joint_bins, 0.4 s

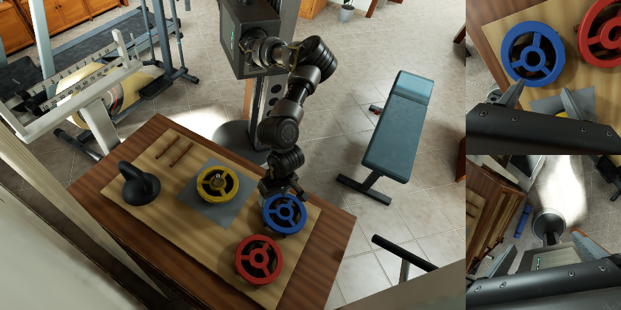R joints 163 2 -105 98 -58 70 -162, 316 10 389, 0 0 -100, 0 -100 0, 110. L joints 11 121 -52 77 -58 39 -7, 190 801 107, 0 -1 -100, 98 21 0, 73. Torso joints 641. Base. Camera 444 1147 854, -19 -58 -79, -96 26 4

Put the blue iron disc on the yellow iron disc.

128 128 128 128 128 128 128 255 133 122 105 107 136 138 110 169 128 128 128 128
